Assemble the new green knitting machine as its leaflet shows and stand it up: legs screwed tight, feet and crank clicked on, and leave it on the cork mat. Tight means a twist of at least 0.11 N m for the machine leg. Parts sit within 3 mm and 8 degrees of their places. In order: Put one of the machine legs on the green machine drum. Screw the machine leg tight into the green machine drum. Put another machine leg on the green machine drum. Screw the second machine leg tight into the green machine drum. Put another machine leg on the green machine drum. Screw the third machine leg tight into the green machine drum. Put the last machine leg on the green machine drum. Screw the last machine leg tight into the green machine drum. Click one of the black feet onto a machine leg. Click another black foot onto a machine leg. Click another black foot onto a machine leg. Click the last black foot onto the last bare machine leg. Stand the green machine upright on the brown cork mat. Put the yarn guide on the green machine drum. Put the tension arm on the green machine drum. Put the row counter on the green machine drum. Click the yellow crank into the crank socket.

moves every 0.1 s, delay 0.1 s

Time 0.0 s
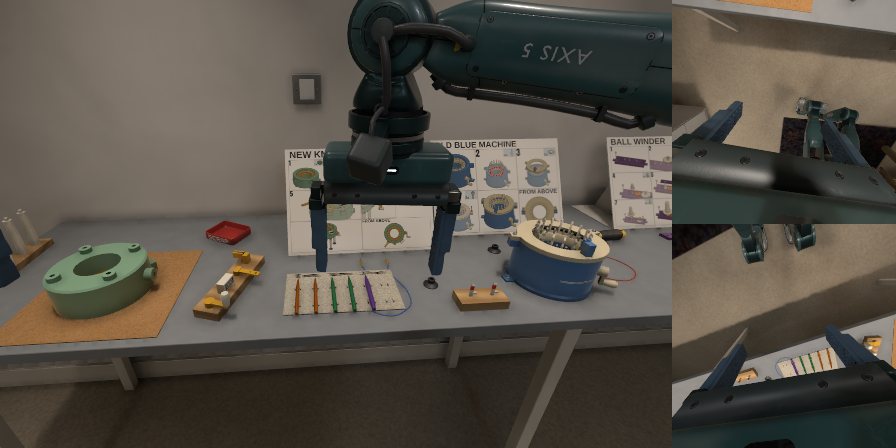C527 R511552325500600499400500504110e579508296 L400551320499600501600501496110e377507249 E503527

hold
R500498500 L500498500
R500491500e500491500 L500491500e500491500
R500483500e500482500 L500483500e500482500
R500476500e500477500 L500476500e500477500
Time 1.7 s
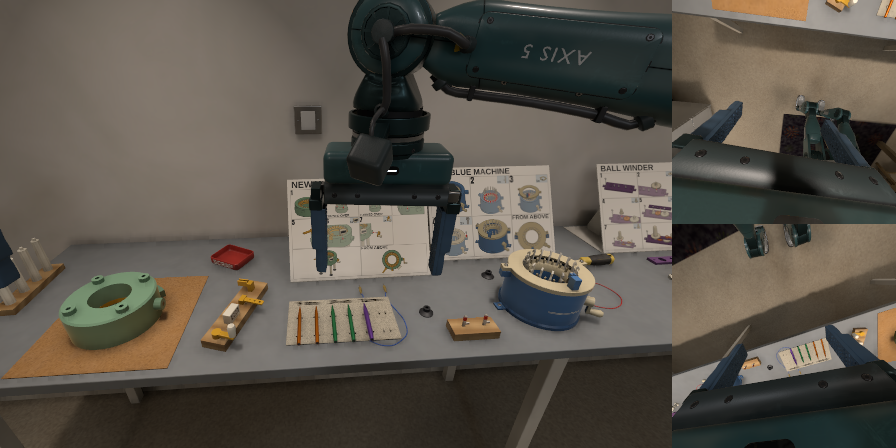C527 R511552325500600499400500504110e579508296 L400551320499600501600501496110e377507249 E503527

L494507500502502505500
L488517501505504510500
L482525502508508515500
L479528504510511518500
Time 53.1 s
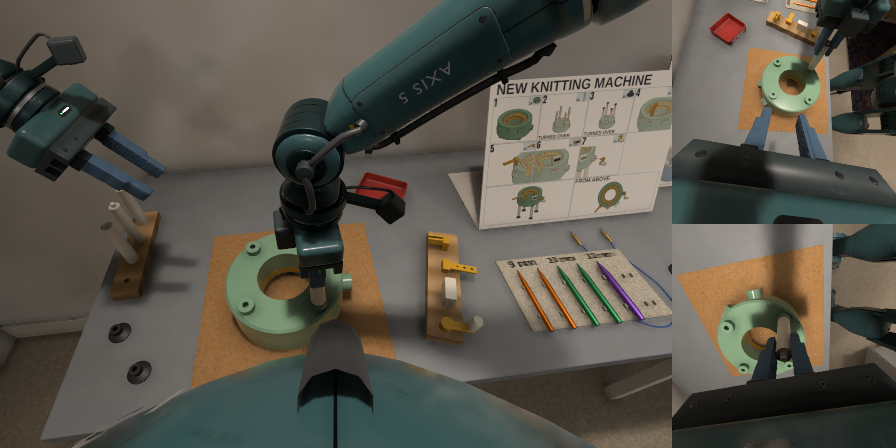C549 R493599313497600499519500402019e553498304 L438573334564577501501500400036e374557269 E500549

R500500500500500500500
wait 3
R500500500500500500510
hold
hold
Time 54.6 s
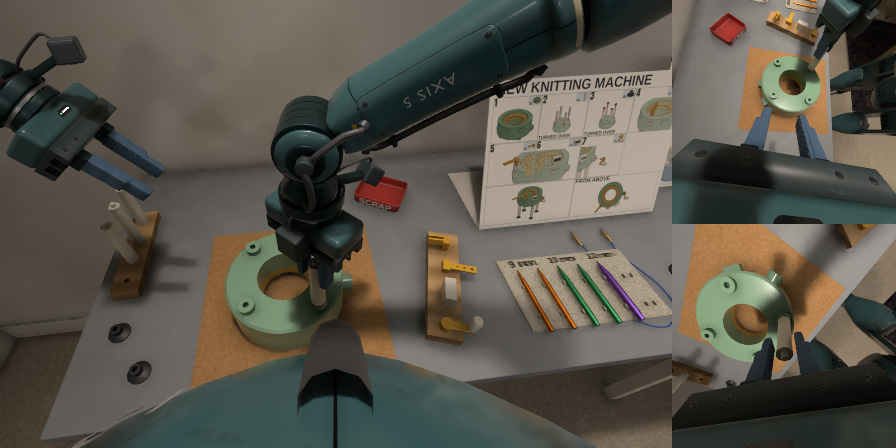C549 R493599313498600497584500446029e558505308 L438573334564577501501500400036e375557269 E500549

R500500501500443500500
R500500500501443500500
R501500500501443500500e501508503
R501501500500443500500
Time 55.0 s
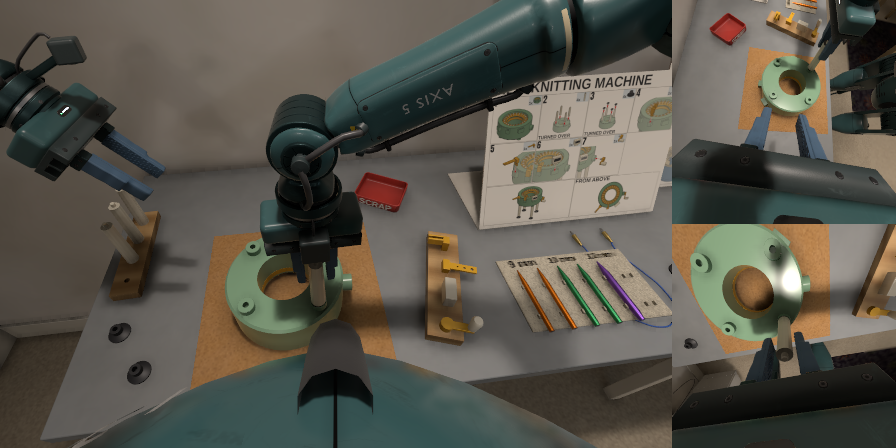C549 R493599313501600497597500526029e560511311 L438573334564577501501500400036e375557269 E500549

R500500500500443500500
R500500500500443500500
R500500500500444499500
R500500500500453499500
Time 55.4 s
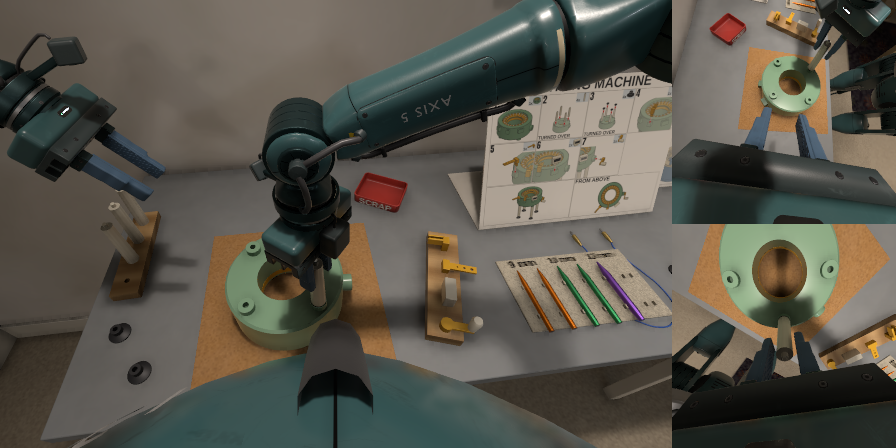C549 R493599313503600498545500589029e561515312 L438573334564577501501500400036e375557269 E500549

R500500501500473500500
hold
hold
hold
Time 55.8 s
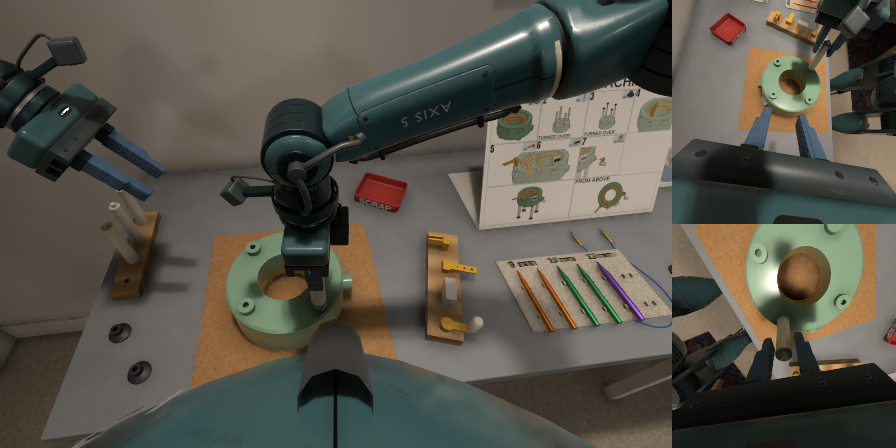C549 R493599313504600500502500600029e561518312 L438573334564577501501500400036e374557269 E500549

R500500500500500500482
hold
hold
hold
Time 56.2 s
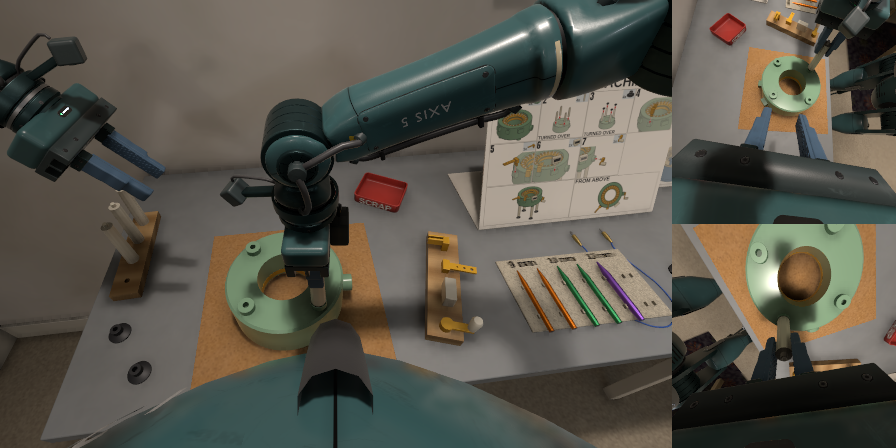C549 R493599313503600500502500600020e561518312 L438573334564577501501500400036e375557269 E500549

R500500500500504500500
R500501500500511500500e498496499
R500501500500517500500
R500501500500520500500
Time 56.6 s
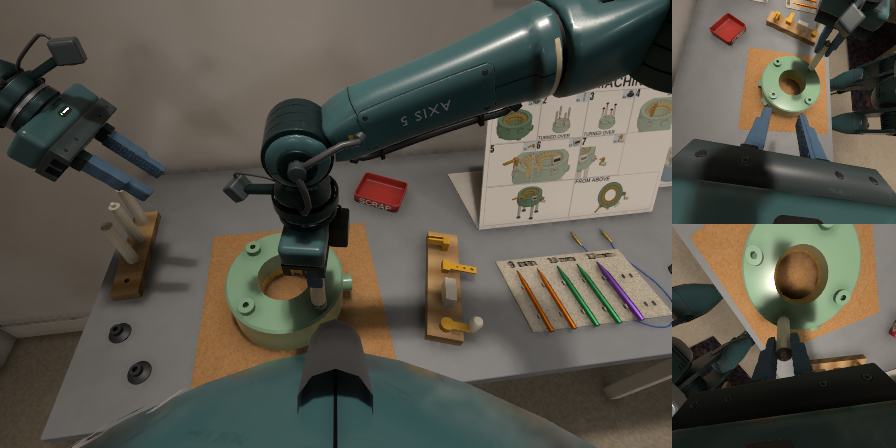C549 R493599313503600499512500599019e561517312 L438573334564577501501500400036e374557269 E500549

R500502500500521500500
R500502500500520500500
R500502500500520500500
R500502500500520500500
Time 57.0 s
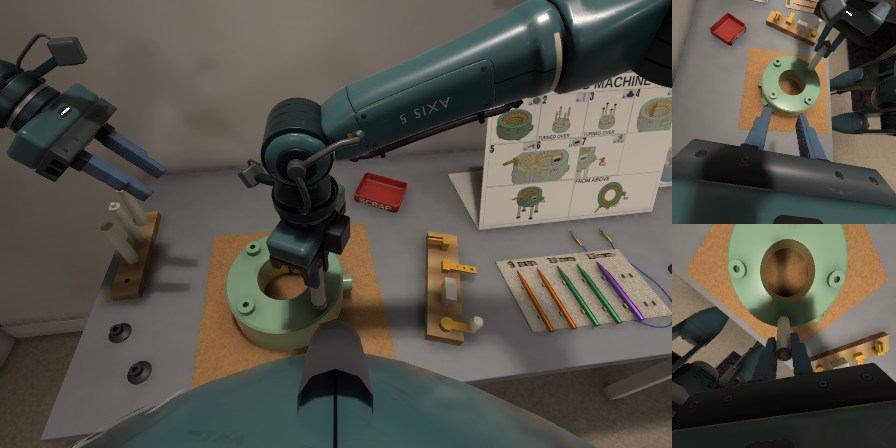C549 R493600313503600498541500591019e560516312 L438573334564577501501500400036e375557269 E500549

R500502500500520500500
R500502500500520500500
R500502500500520501500
R500502500500521501500
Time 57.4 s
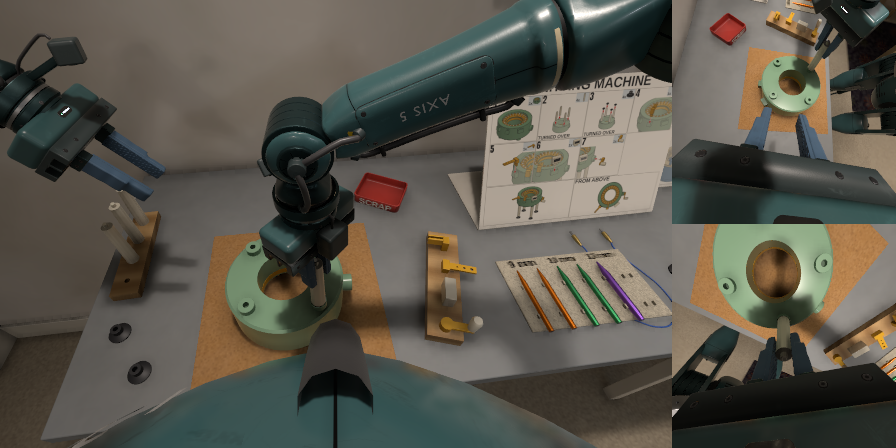C549 R493600313503600497566500575019e560515312 L438573334564577501501500400036e375557269 E500549

R499502500500520500500e498494498
R499502500500520500500
R499502500500520501500
R500502500500520501500
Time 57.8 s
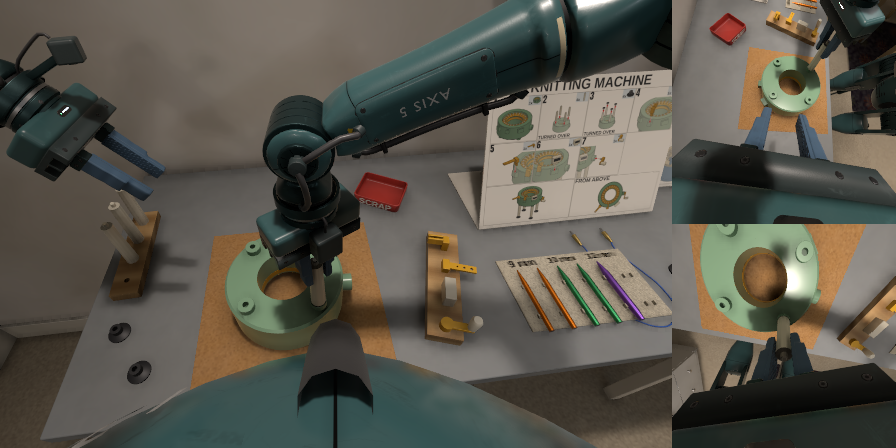C549 R493599313502600497585500552019e560513311 L438573334564577501501500400036e374557269 E500549

R499502500500520500500
R499502500500520500500
R499502500500520501500
R500502500500521501500
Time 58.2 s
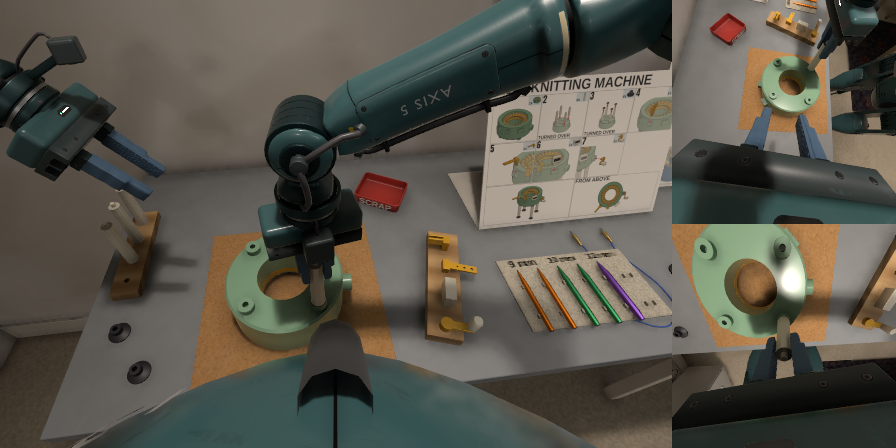C549 R493599313501600496597500525019e559511311 L438573334564577501501500400036e374557269 E500549

R499502500500521500500
R499502500500520500500
R500502500500520501500
R500502500500520501500
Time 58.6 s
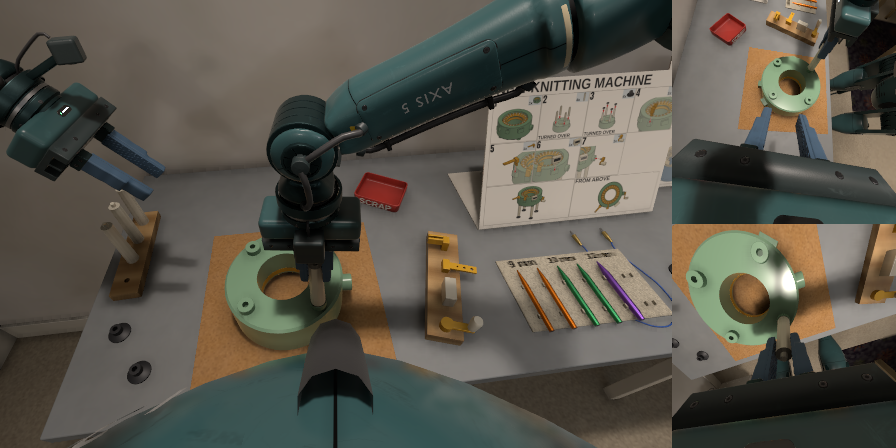C549 R493599313500600496600500495019e559510310 L438573334564577501501500400036e374557269 E500549

R500502500500520500500
R499501500500520500500
R500501500500520500500
R500501500500520501500
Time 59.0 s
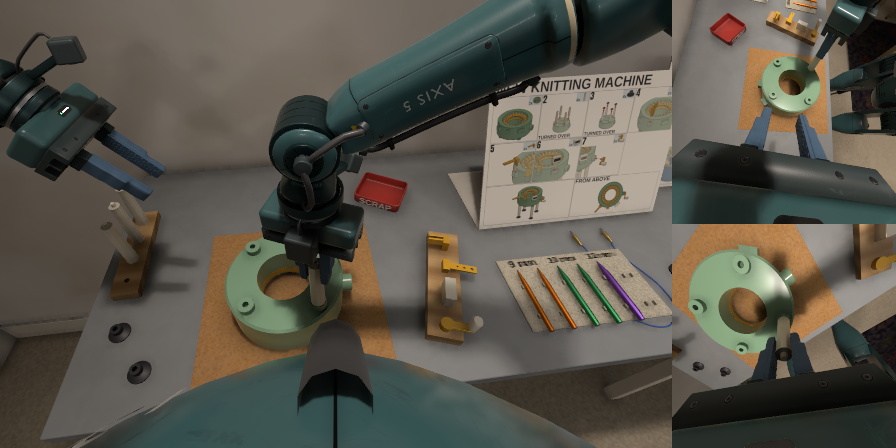C549 R493599313499600496594500466019e559508309 L438573334564577501501500400036e374557269 E500549

R500501500500520501500
R499501500500520500500
R499501500500521500500
R500501500500521501500
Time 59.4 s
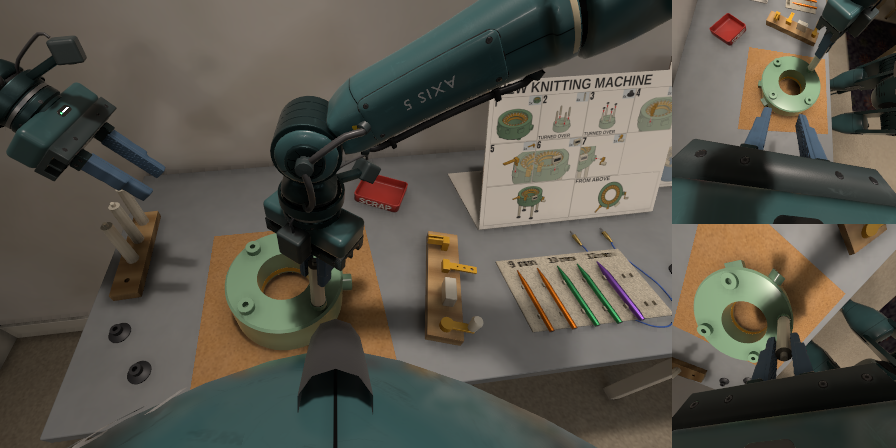C549 R493599313498600497580499440019e558506308 L438573334564577501501500400036e374557269 E500549

R500501500501520501500
R499501500500519500500e494491496
R499501500500519500500
R500501500501520500500
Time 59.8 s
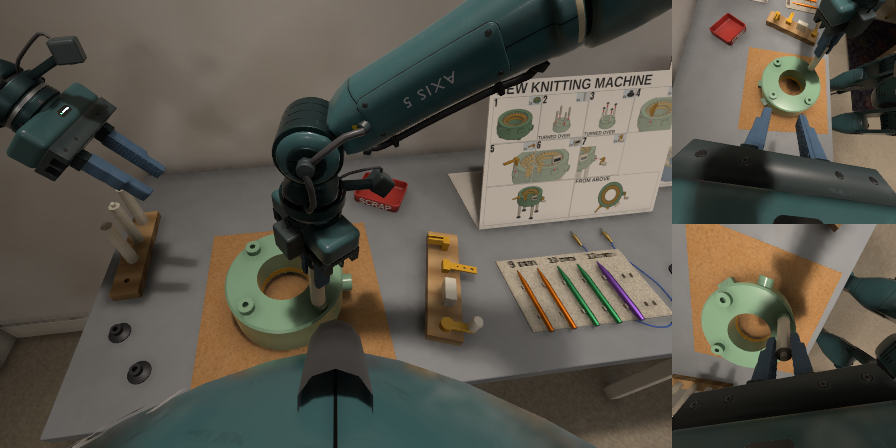C549 R493600313498600498559499419019e556503307 L438573334564577501501500400036e374557269 E500549

R500501500500520501500
R500501500500520500500
R500501500501517500500
R500501500500510500500
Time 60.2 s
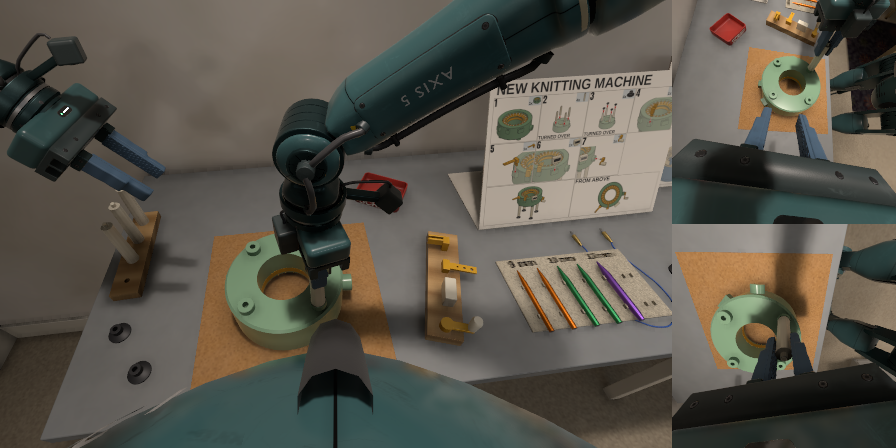C549 R493600313497600499533500406019e554500306 L438573334564577501501500400036e375557269 E500549

hold
hold
R500501500501499500510
hold
